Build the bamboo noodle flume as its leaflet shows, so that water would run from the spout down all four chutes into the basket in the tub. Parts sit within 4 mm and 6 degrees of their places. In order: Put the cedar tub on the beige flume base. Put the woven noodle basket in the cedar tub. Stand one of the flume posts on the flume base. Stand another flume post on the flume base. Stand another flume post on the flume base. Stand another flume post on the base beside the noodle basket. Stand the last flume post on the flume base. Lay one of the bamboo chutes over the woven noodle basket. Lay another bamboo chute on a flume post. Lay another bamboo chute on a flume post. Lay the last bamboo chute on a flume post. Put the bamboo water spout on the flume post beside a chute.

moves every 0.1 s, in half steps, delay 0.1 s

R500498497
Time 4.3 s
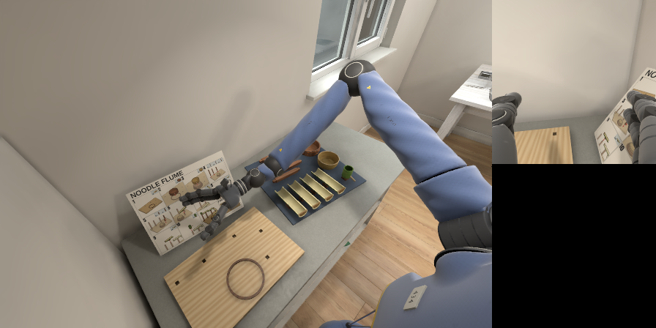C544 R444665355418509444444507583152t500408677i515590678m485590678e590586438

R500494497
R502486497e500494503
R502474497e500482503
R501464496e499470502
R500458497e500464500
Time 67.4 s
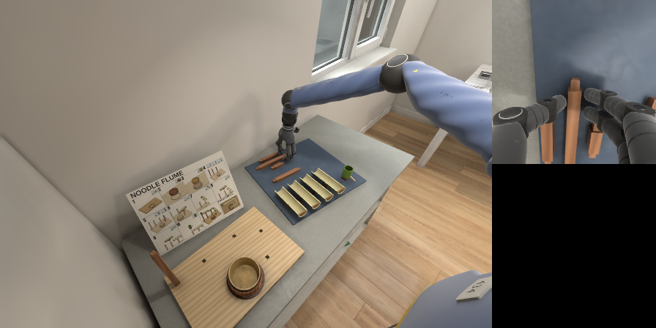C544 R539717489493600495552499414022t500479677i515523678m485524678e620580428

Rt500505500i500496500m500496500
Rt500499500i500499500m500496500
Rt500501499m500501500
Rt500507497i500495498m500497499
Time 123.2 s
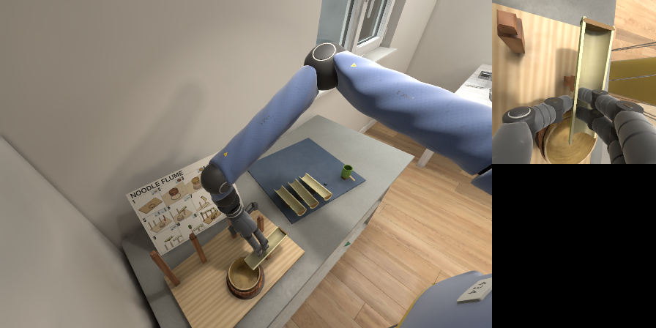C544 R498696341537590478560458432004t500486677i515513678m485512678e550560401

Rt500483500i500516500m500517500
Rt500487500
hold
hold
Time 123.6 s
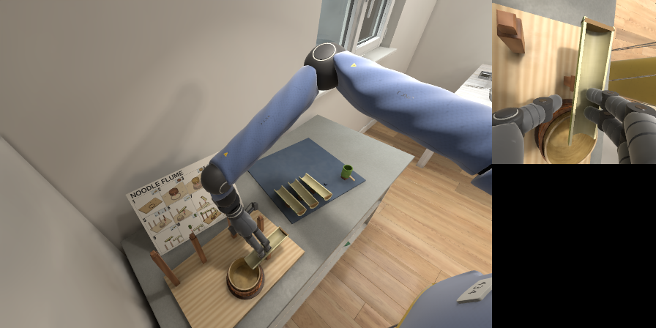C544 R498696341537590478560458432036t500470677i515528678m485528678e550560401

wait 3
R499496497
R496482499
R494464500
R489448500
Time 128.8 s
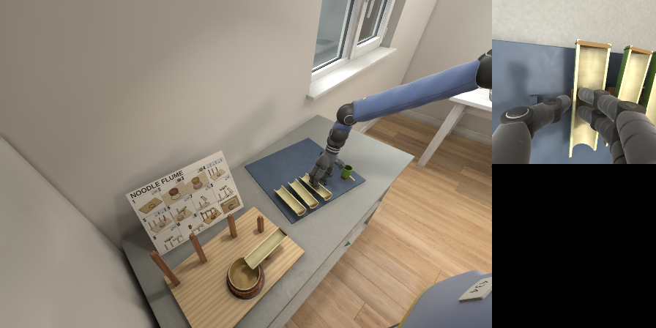C544 R574712428477594476417468454007t500485677i515515679m485515678e684575419

Rt500505500i500494500m500494500
Rt500504498i500497498m500497498
Rt500510495i500493496m500493496
Rt500515492i500489494m500489494
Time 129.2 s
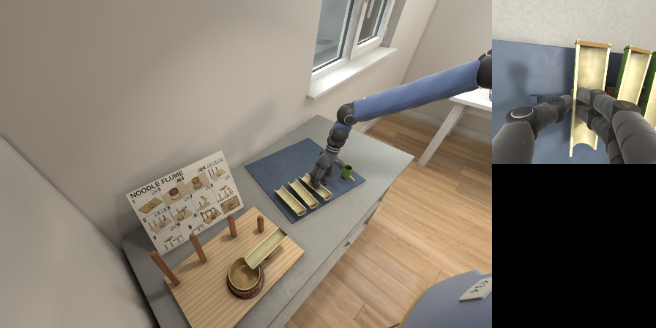C544 R574712428477594476417468454001t500488678i515511679m485511679e684575419

Rt500515492i500487494m500488494
Rt500515493m500488495
R501496498
R501486498
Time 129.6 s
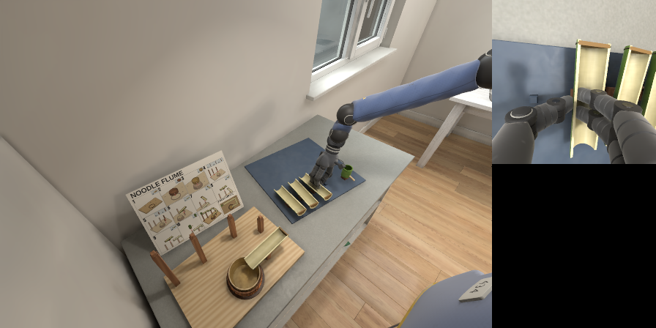C544 R574712428477594476417468454000t500490676i515511678m485511678e684575419

R501476498
R501466498
R500464496
R500468496501500498500
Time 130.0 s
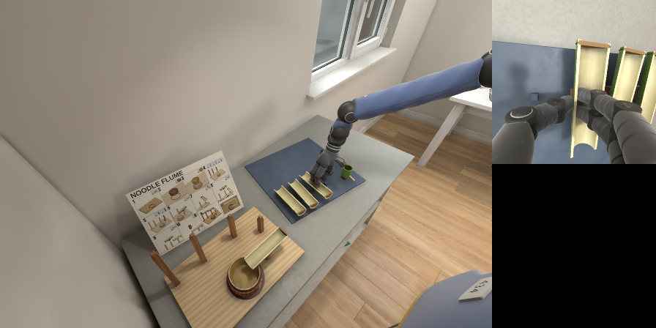C544 R574708428477594476417468454000t500490676i515511678m485511678e686574418

R499476497
R498484499
hold
hold
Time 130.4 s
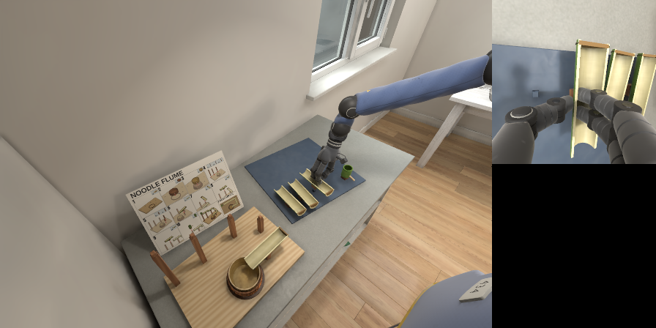C544 R574703428477594476417469454000t500490676i515511678m485511678e687572417

hold
hold
hold
R501496496
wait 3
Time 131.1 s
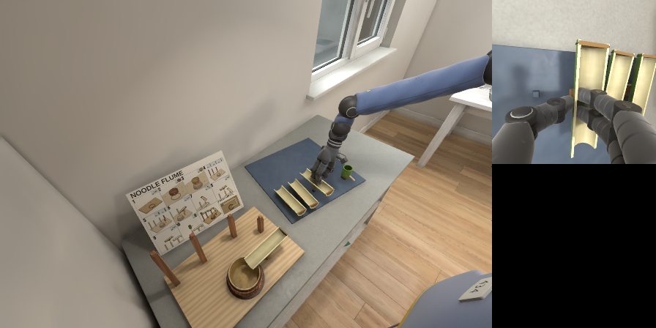C544 R575703428478594476417469454000t500490676i515511678m485511678e687572417

R498480495502498501500
R493464491501492503500
R481458482505478504500e492480503
R470462473510462508500e480476507
R459462467512452509500
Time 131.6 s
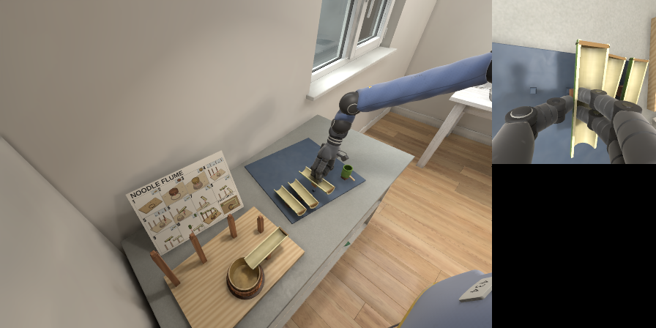C544 R572697425478595476423468444000t500490676i515511678m485511678e686568418

R456464464514446508500
R456464464514444508500
R457466462514444508500e454472513
R457466462515444506500e446468513
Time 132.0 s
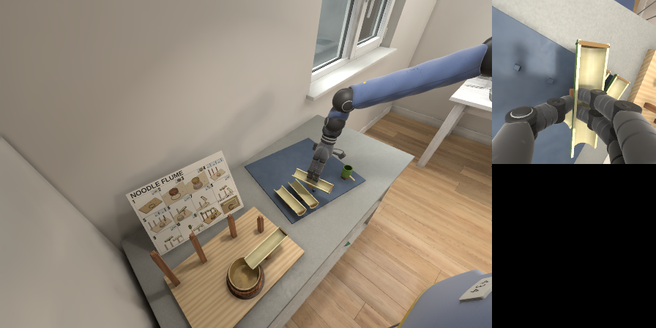C544 R564691419480595478449471419000t500490676i515511678m485511678e679565420

R457468462516444504500e441468514
R457472462515442501500e437470514
R457472462515442501500e429470511
R455472461515444501500e428464509
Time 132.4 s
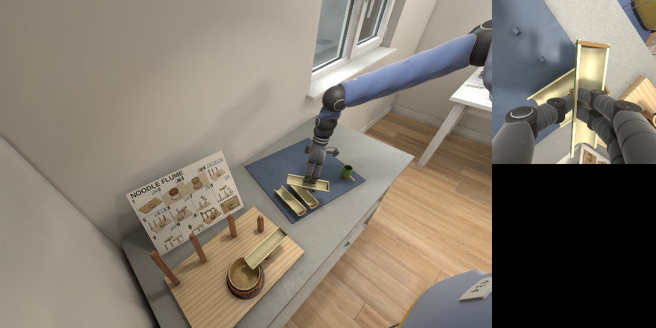C544 R555685412486597481488480403000t500490676i515511678m485511678e667557423

R457474462515444499500
R457476462514444497500
R456476459513444494500
R453476461513442494500e406458498
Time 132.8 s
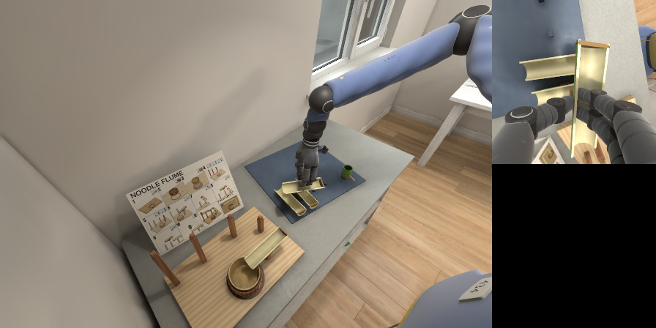C544 R546680405493599487530490405000t500490676i515511678m485511678e650549424

R453476461514442492500e401456494
R454478459512444492500e401458490
R452478458512444492500
R454480459511442489500
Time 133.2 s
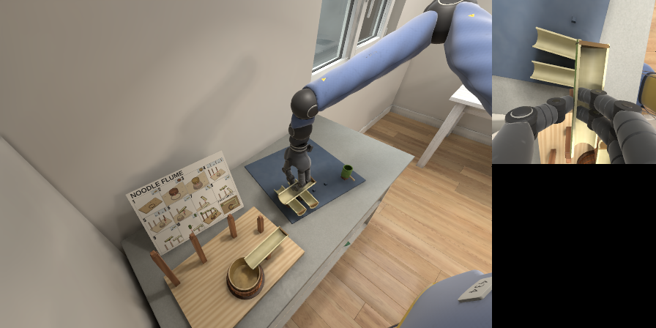C544 R537676397502600495566495425000t500490676i515511678m485511678e629540423

R453480456509442488500
R451482455509444486500
R451484455509444486500e388464463
R451484455508444486500e388466457
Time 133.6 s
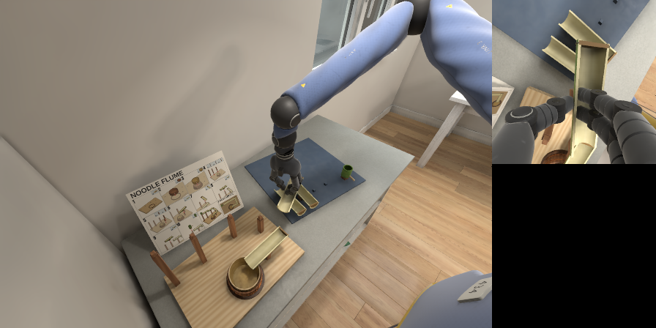C544 R527672389510599505591493459000t500490676i515511678m485511678e605532418

R451484455506444483500e388468451
R449486455506444483500
R447488454505444482500
R446490451505446481500
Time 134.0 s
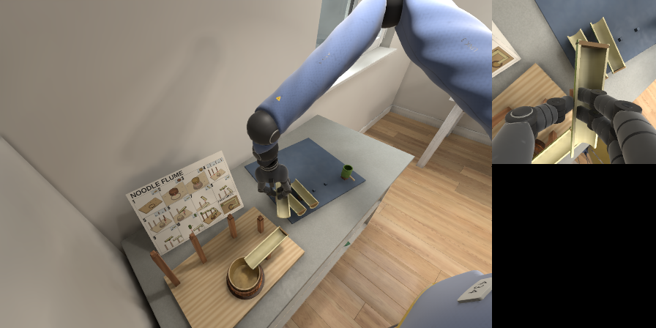C544 R516670381517597515599483499000t500490676i515511678m485511678e581525407

R444494451505446481500
R444496451503446480500
R446500451503448480500e400494425
R453512456503454482500e409504429
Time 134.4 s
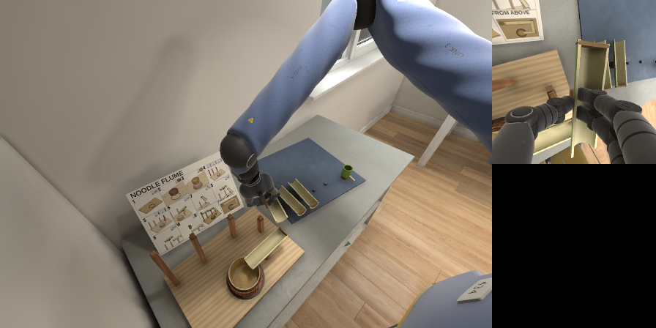C544 R504669372523594526588469537000t500490676i515511678m485511678e558522394

R462524464502464484500e423518443
R480534479501480492500e451528471
R494534493
R501522498
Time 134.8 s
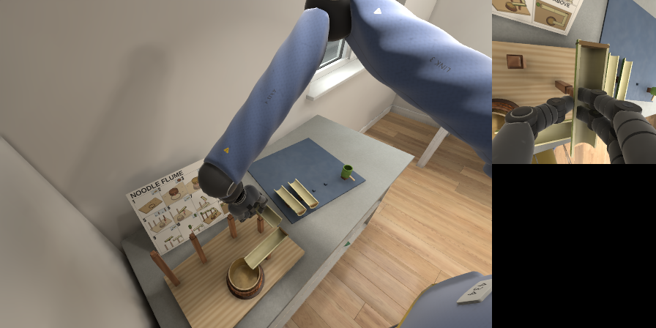C544 R496673365525591533571459557000t500490676i515511678m485511678e542524381

R501506498500500500500
hold
hold
R501504498
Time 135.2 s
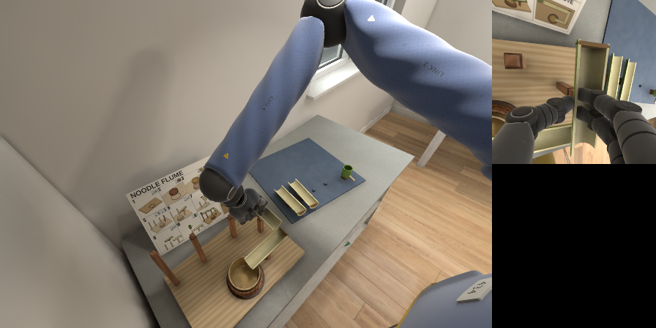C544 R496677365525591533571459558000t500490676i515511678m485511678e541526382

R502512501501500498500
R502514501
R501512498
R501510496
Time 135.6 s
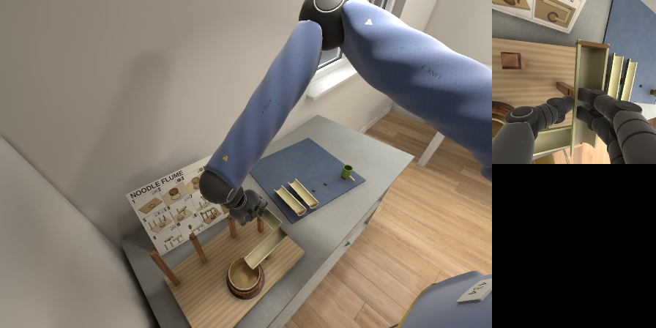C544 R497679365526591534570458558000t500490676i515511678m485511678e540528382

R501506496
R499502497
R499500497
hold
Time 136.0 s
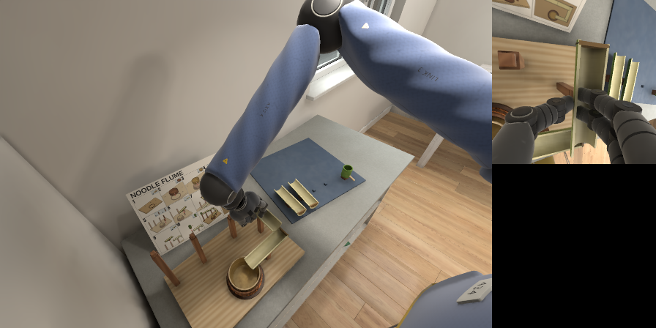C544 R497681365526591534570458558000t500490676i515511678m485511678e540529382

hold
R501504496
R501510498
R501514498
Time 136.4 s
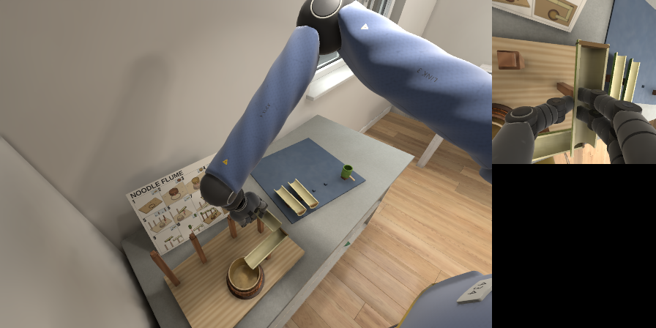C544 R497682365526591534570458558000t500490676i515511678m485511678e540530382

R499512497
hold
hold
hold
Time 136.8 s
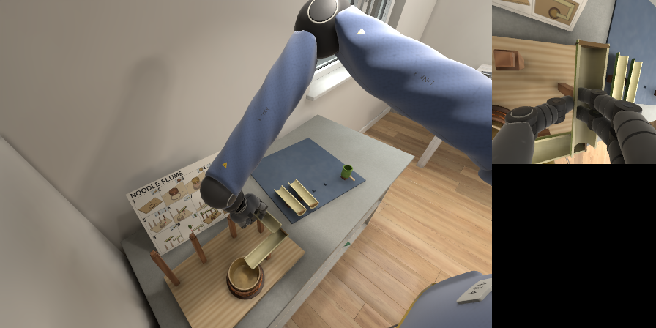C544 R497684365526590534570458558000t500490676i515511678m485511678e539532382

R501500498t500510495i500490496m500490496
Rt500504499i500497499m500497499
Rt500499500i500501500m500501500
Rt500498500i500502500m500502500
Rt500497500i500503500m500503500
Rt500496500i500504500m500504500
Rt500487500i500512500m500513500
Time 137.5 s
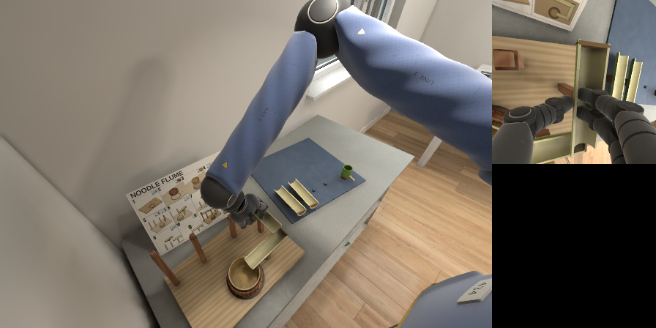C544 R497684366526590534570458558005t500487677i515514678m485514678e539532382

Rt500483500i500516500m500516500
Rt500486500m500512500
Ri500507500
hold
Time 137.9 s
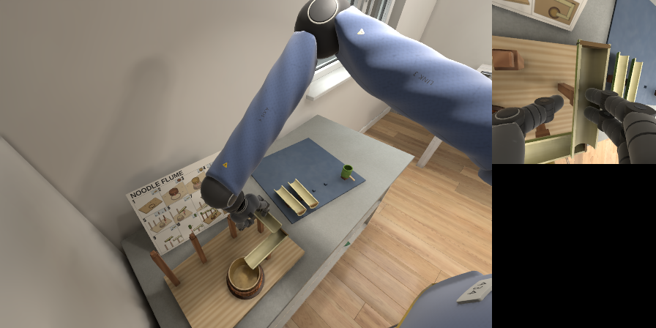C544 R497684366526591534570458558034t500471677i515528678m485528678e539532382

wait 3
R500496496
R498480493
R497462490
R496446488
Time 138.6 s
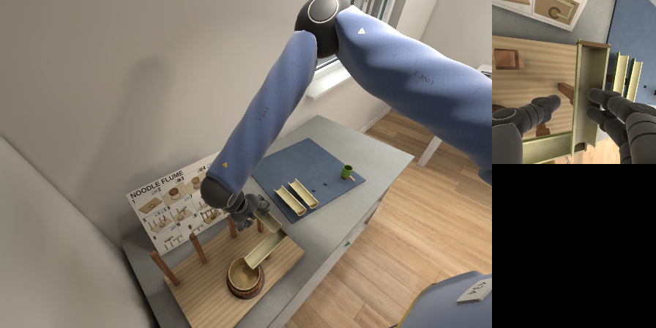C544 R497683365526591534570458558039t500469677i515530678m485530678e539531382

R502438490e515454489
R523442513495504507500e551440513
R549452540489506513500e599446555
R566472557485508516500
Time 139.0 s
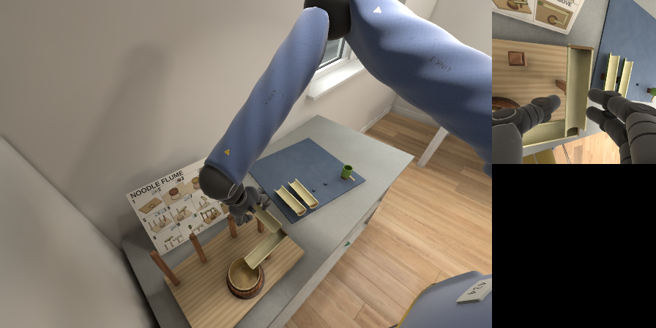C544 R498671365524591533572460557039t500468677i515530678m485530678e545520382

R572490564485508518500
R570500563485508518500
R567504560483506515500
R564508557483506515500e644522572
